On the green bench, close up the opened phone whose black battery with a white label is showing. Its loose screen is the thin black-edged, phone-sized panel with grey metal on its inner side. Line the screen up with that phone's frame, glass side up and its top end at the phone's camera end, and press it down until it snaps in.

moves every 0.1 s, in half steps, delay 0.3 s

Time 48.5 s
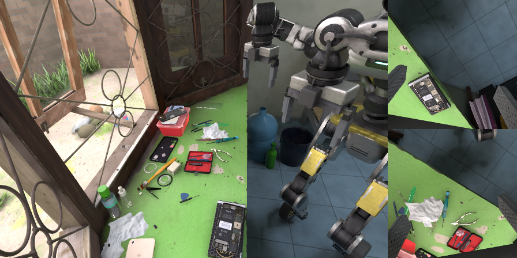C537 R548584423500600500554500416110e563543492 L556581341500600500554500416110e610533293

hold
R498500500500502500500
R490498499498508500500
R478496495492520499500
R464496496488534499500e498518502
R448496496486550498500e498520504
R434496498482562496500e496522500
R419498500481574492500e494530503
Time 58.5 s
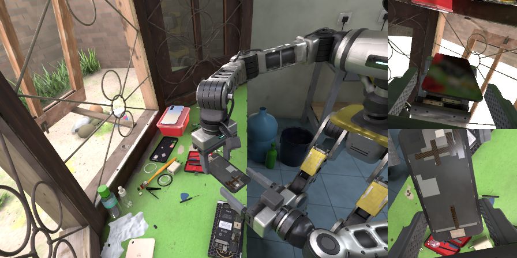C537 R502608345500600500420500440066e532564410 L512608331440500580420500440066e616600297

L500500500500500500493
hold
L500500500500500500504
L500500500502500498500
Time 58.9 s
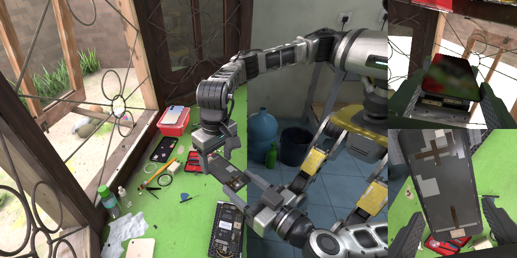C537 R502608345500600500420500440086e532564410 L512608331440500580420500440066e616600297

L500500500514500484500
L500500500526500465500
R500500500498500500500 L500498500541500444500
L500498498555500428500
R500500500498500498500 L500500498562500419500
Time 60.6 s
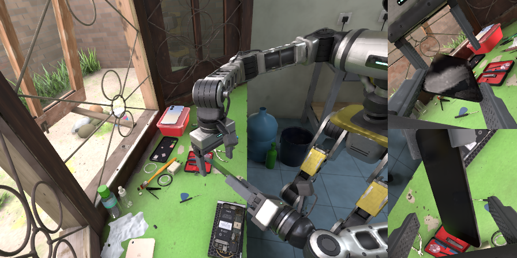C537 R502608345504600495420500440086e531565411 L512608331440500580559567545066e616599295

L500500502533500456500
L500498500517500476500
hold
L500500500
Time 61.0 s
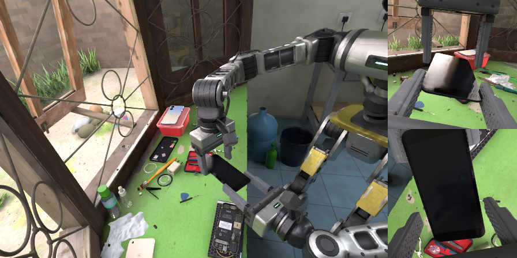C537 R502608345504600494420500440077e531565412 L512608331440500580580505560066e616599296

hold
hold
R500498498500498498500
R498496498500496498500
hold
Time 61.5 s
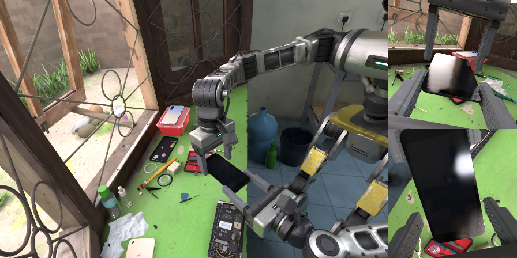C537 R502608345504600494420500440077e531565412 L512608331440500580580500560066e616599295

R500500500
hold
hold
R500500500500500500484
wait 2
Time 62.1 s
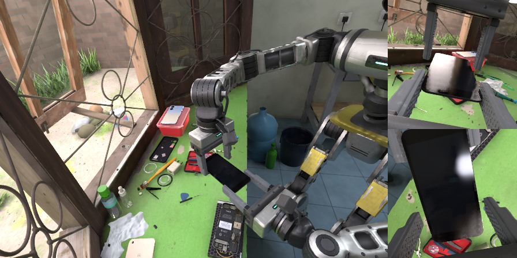C537 R501608345505600494421500439077e531565411 L512608331440500580580500560066e616599295

hold
L500500500500500500520
R500500500500500500493
hold
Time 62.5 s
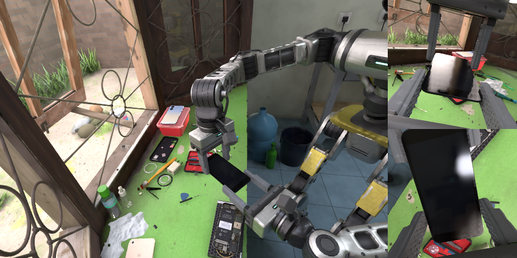C537 R501608345505600495421500439066e531565411 L512608331440500580580500560066e616599295

R500500500500500500504
L507500491
L521500474
L540500450
L555498430
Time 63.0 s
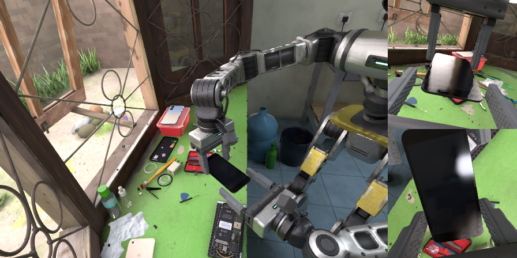C537 R501608345505600495421500439066e531565411 L512608331440500580580500560086e616599295

R500502500500504500500 L568492421502500500500
R496508498500512500500 L575486424e571512462
R492516497500520500500 L577482431e571508464
R488524497500528500500 L572484438e564498467
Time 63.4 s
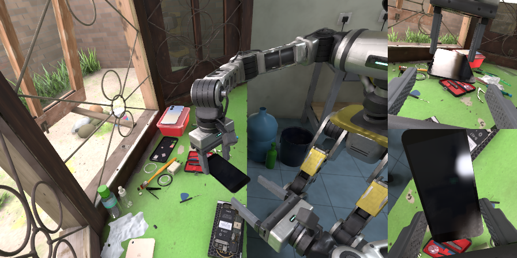C537 R501608345505600495421501439066e531565411 L521607320440500580580500560086e627600287

R486528496500532500500 L558486451
R487528494500534502500 L545488463
R487528494500534502500 L527492477
R487528494500534500500 L511498489
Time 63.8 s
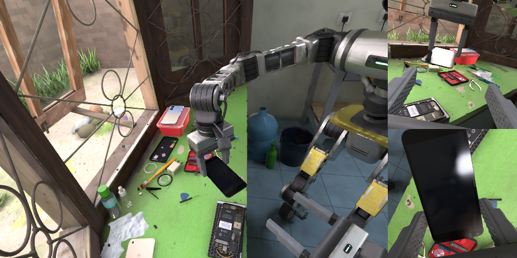C537 R500612344504600494412501453066e532566410 L537604305440500580580500560086e640600280

R487528494500534500500
R486528496500536500500
R486528496500536500500
R487528494500534500500
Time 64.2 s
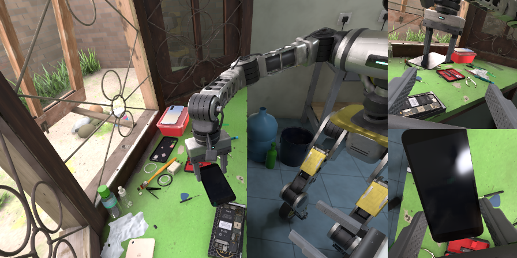C537 R497618343502600493403501477066e533569408 L542603301440500580580500560086e643600279

R487528494500534502500
R486528496500534502500
R488526497500532500500
R489524495500530500500
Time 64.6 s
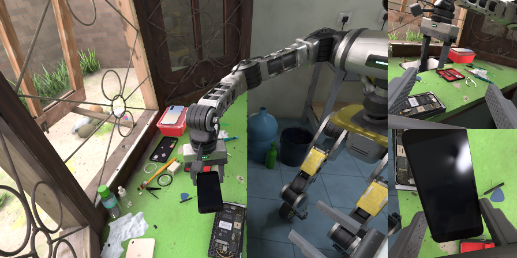C537 R494623342501600493400501499066e534571406 L542603301440500580580500560086e643600279

R490520497500526502500
R492514497500518502500
R494508499500512500500
R498504500
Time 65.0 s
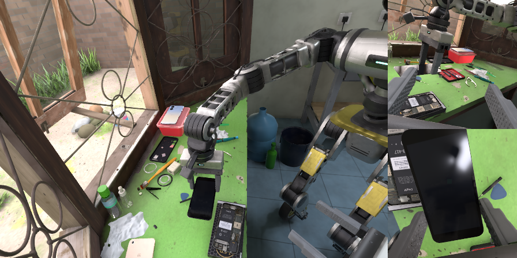C537 R492629341499600493403500523066e535572403 L542603301440500580580500560086e643600279

hold
hold
hold
R513504490
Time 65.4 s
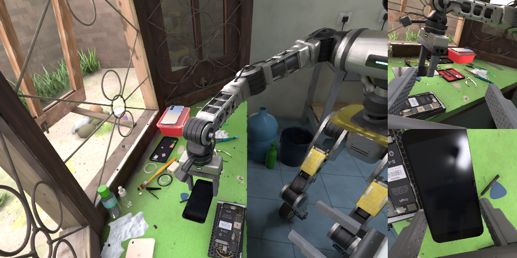C537 R490631341498600493406500533066e536573402 L542603301440500580580500560086e643600279

R531510477
R549518464500498500500
R560522457
R560522457500498500500
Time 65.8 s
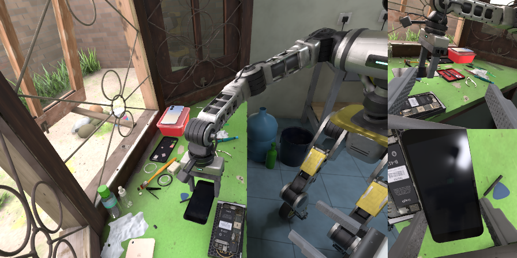C537 R493632339498600493406500533066e536574401 L542603301440500580580500560086e643600279

R553520462500498500500
R542522471
R529522477
R516522488
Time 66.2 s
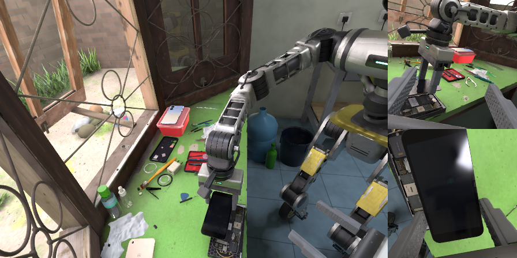C537 R504636331498600494405500532066e538577399 L542603301440500580580500560086e643600279

R506520497
R500514500
hold
hold
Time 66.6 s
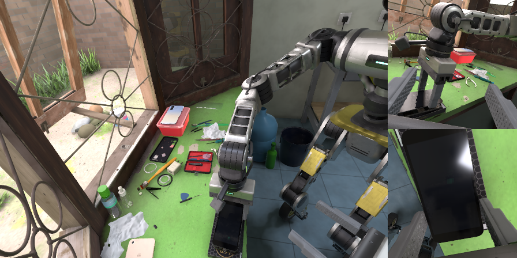C537 R510641327498600494405500531066e540580396 L542603301440500580580500560086e643600279

R500498500
hold
R500502500
R500506500
R500508500
hold
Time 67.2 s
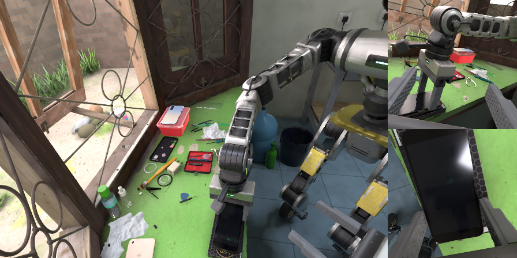C537 R509642327498600493405500531066e540580396 L542603301440500580580500560086e643600279

hold
R500502500500500500510
R500502500500500500509
hold
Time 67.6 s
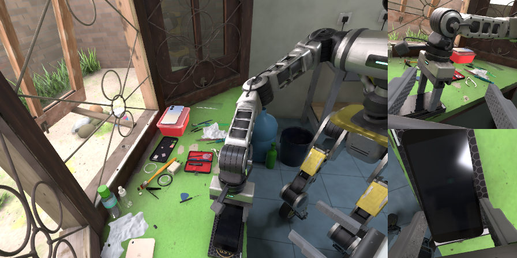C537 R509643327498600493405500531066e541580396 L542603301440500580580500560086e643600279

hold
R500498500
R499492494498500502500
R495486487496500502500
R492488479492500503500
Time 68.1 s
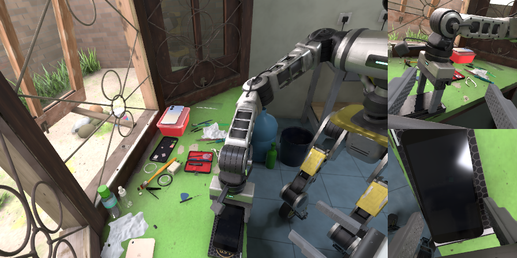C537 R509643327498600493405500531075e541580396 L542603301440500580580500560086e643600279

R491494473490502503500
R492498481
R497500492498500502500
R500500498
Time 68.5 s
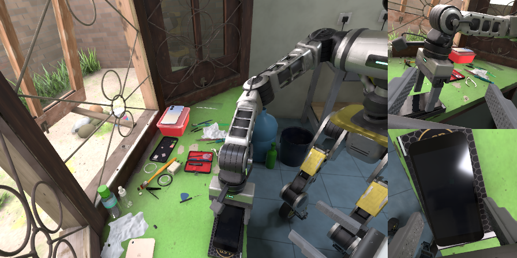C537 R508641323496599488405500532075e541579394 L542603301440500580580500560086e643600279

R500500500500500500469
hold
R500500500
hold
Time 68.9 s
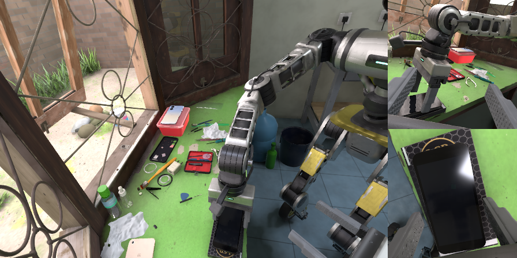C537 R508641322495599487405500532075e542579393 L542603301440500580580500560086e643600279

hold
R500506500
R500512500
R500516500
R500518500
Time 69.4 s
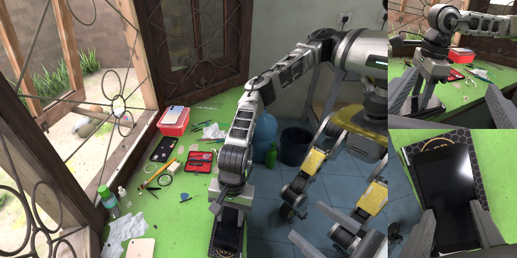C537 R508641322496599487405500532044e542579393 L542603301440500580580500560086e643600279

R500524500 L500500500
R500530500
R500532500
R500534500
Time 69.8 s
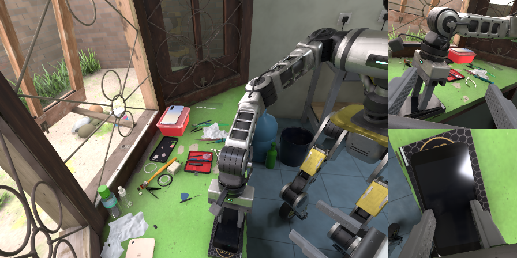C537 R508642322495599487405500532044e542580393 L542603301440500580580500560086e643600279

hold
hold
hold
R500514502
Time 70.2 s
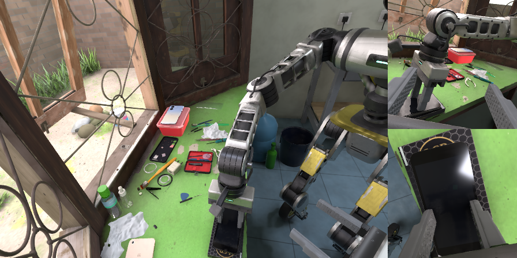C537 R508643322495599487405500532044e543580392 L542602301440500580580500560086e643600279

R500490502
R500454502
R500416500498500500540
R502408498498500500540
R500420500500500500540
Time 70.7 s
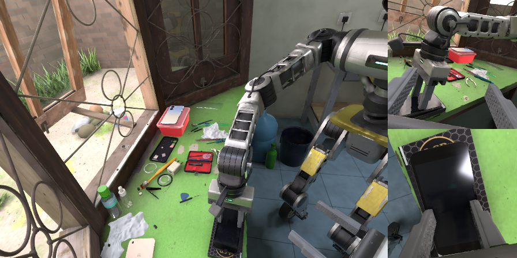C537 R508639322496599488405500532044e541578394 L542603301440500580580500560086e643600279

R500436500500500500526
R500454500
R500478500
hold
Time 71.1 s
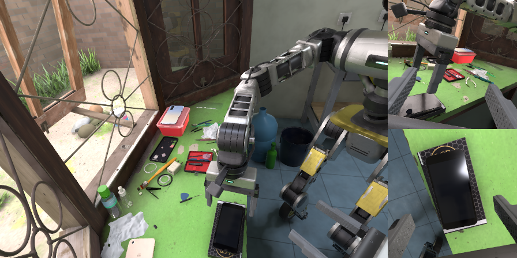C537 R508622322495599487405500532110e538571396 L542603301440500580580500560086e643600279

R500500500
hold
hold
hold
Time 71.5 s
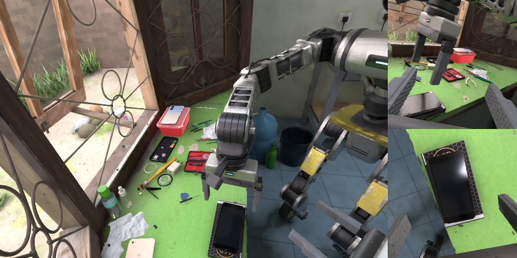C537 R508619322496599487405500532110e538569396 L542603301440500580580500560086e643600279

hold
hold
hold
hold
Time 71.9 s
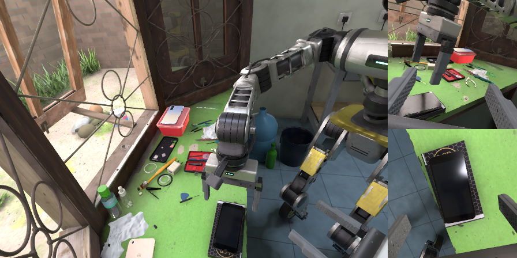C537 R508619322496599487405500532110e538569396 L542603301440500580580500560086e643600279

hold
hold
hold
hold
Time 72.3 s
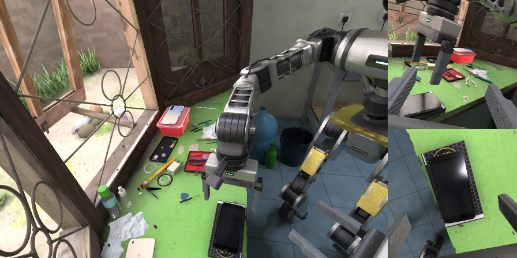C537 R508619322496599487405500532110e538569396 L542603301440500580580500560086e643600279

done
